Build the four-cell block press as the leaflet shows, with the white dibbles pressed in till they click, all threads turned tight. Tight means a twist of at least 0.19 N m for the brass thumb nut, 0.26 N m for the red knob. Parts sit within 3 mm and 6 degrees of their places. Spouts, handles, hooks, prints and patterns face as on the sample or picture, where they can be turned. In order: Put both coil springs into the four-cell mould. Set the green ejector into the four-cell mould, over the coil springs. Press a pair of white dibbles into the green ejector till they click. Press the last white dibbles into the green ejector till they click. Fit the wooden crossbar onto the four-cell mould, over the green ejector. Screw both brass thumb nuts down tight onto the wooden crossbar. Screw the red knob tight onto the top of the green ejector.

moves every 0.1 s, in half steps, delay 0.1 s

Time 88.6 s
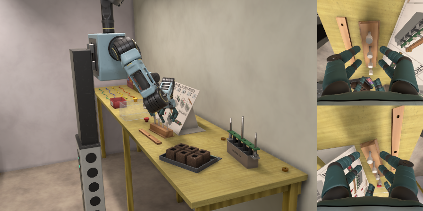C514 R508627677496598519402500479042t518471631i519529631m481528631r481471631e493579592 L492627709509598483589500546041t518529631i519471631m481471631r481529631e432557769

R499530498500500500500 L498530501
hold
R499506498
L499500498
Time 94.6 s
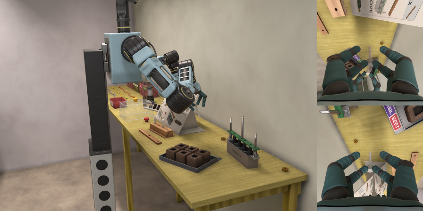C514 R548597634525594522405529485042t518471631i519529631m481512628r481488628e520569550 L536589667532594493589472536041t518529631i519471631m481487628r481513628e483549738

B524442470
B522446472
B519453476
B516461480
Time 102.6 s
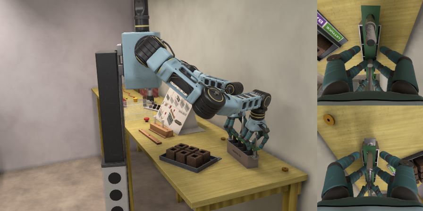C514 R600627568496598519403501477042t518471631i519529631m481511627r481488627e542563512 L591626604505598482597499523041t518529631i519471631m481488627r481513627e535559666

hold
L498514501
Rm500492497r500508497 Lm500508497r500492497
Rm500499500r500499500 Lm500499500r500499500
R497504504t500498500i500502500m500502500r500498500 L498508501t500502500i500498500m500498500r500502500
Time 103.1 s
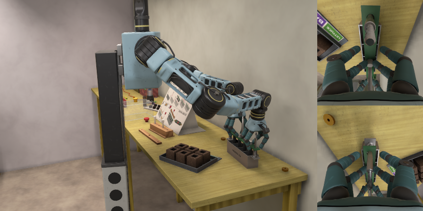C514 R600627568496598519403500477042t518471631i519529631m481512627r481487627e542563512 L591626604505598482597499523041t518529631i519471631m481488627r481513627e535559666

R497486504t500501500i500501500 L500492500t500501500i500499500m500498500r500502500
R497456504i500499500 L499466498i500501500
R497416504i500499500 L497438499t500499500i500501500
R493388504e512476485 L495414498m500501500
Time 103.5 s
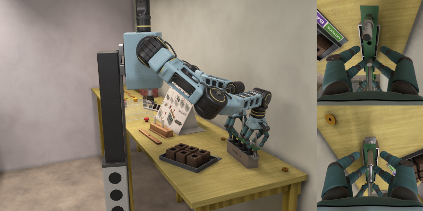C514 R600623569496598518403500477042t518471631i519529631m481514627r481485627e542563511 L592624604504598483597500523043t518530631i519471631m481484627r481515627e535559666

R489376505499502498500m500510502r500491502e514474488 L496400500m500493502r500507502
R480376514499506494500m500512503r500488503e512478489 L495398503501500497500m500490503r500510503
R465382529499512489500m500512503r500488503 L493404513502500495500m500489503r500511503
R449398546501516484500m500508502r500492502 L485418528504500489500m500492502r500508502
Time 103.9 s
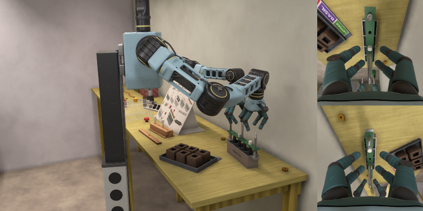C514 R598602570499598518402503479041t518471631i519529631m481522629r481477629e544559508 L591608604505598483597499524042t518529631i519471631m481478629r481521629e537554670

R434422556502522481500 L476428546506498481500m500495502r500505502
R422458564504526478500t500499500m500503501r500498501 L467438564509498473500m500497501r500503501
R413496573505528475500 L462446575511498468500r500502501
R416524569507526474500r500499501 L462454575511498468500m500499500
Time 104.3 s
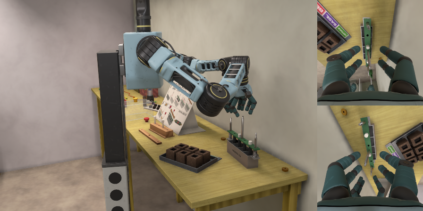C514 R588591579514597518401515492041t518471631i519529631m481528630r481472630e543559506 L588595612518598487596486524042t518529631i519471631m481472631r481528631e535550680

R428538561507524479500 L466464566508498471500r500501500
R447536542506516486500 L475474548505498479500
R471522522 L486486525504498489500
R488510508503504496500
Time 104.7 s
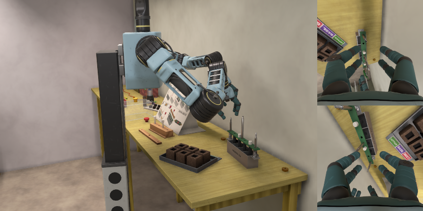C514 R576596589528594519404527506042t518471631i519529631m481529631r481471631e539566509 L583589623534594492592469524042t518529631i519471631m481471631r481529631e527547692

hold
hold
L497500499
B500501501
